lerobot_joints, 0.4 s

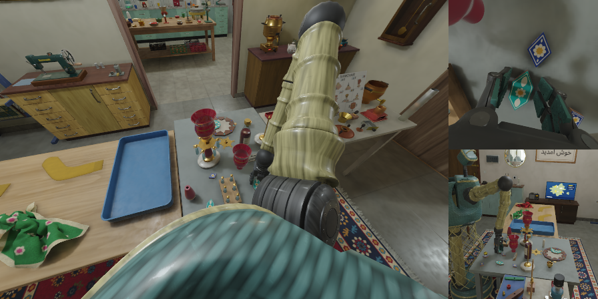R joints 140 55 -37 138 17 23 -20, 250 -509 27, 0 0 -100, -86 -51 0, 54. Torso joints 831. Base. Head -48 49. Camera 102 -58 817, 44 -48 -76, -74 -67 0
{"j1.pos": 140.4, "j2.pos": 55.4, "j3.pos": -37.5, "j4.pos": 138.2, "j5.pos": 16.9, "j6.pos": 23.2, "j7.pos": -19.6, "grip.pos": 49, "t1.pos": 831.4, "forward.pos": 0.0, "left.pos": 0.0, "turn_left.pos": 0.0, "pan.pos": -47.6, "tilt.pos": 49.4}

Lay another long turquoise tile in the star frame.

{"j1.pos": 140.4, "j2.pos": 55.4, "j3.pos": -37.5, "j4.pos": 138.1, "j5.pos": 16.9, "j6.pos": 23.1, "j7.pos": -19.6, "grip.pos": 29, "t1.pos": 831.4, "forward.pos": 0.1, "left.pos": 0.0, "turn_left.pos": 0.0, "pan.pos": -47.6, "tilt.pos": 49.4}
